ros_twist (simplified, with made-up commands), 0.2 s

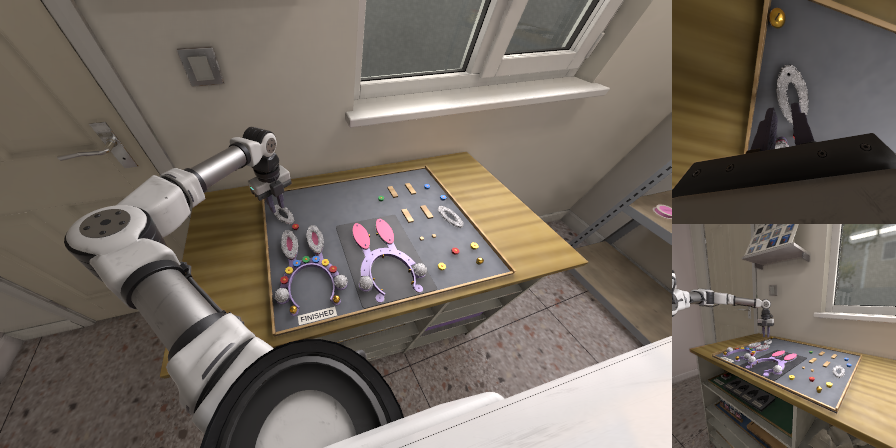R 821 19 58, 0 0 -100, 46 -89 0, 21. Base. Camera 245 -21 598, 63 -17 -75, -26 -96 0

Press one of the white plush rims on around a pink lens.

twist: {linear: {x: 0.004, y: 0.003, z: -0.001}, angular: {x: 0.00, y: 0.00, z: 0.00}}
gripper: {position: 0.021}
cmd_vel: {linear: {x: 0.000, y: 0.000}, angular: {z: 0.00}}
